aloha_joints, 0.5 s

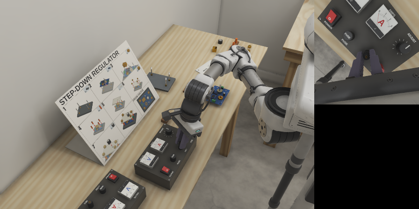R joints 60 89 -68 145 -80 91 -149, 534 95 91, 14 21 -97, 82 -58 0, 15. Torso joints 628. Base. Camera 309 726 930, 32 -64 -70, -91 -41 -4
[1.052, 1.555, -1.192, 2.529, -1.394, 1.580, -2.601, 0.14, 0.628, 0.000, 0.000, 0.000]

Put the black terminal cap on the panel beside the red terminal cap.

[1.054, 1.550, -1.207, 2.534, -1.408, 1.575, -2.601, 0.00, 0.627, 0.000, 0.000, 0.000]
